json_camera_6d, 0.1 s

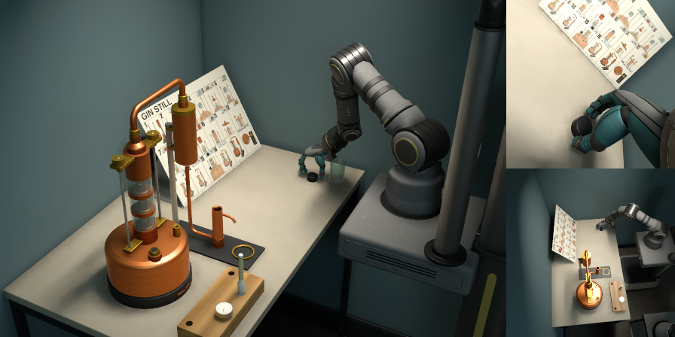R 181 15 2023, -1 85 52, -81 -31 50, 44, tips 13 11 105, 18 67 106, 3 68 106. Base. Camera 1841, 0 -85 -53
{"arm": {"position": [0.181, 0.015, 2.023], "rotation": [-0.591, 0.419, -0.689, -0.806, -0.314, 0.501], "gripper": 0.044, "thumb": [0.013, 0.011, 0.105], "index": [0.018, 0.067, 0.106], "middle": [0.003, 0.068, 0.106]}, "base": [0.000, 0.000, 0.000]}

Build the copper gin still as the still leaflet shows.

{"arm": {"position": [0.181, 0.022, 2.027], "rotation": [-0.592, 0.419, -0.689, -0.806, -0.315, 0.501], "gripper": 0.025, "thumb": [0.013, 0.021, 0.105], "index": [0.018, 0.056, 0.105], "middle": [0.003, 0.056, 0.106]}, "base": [0.000, 0.000, 0.000]}
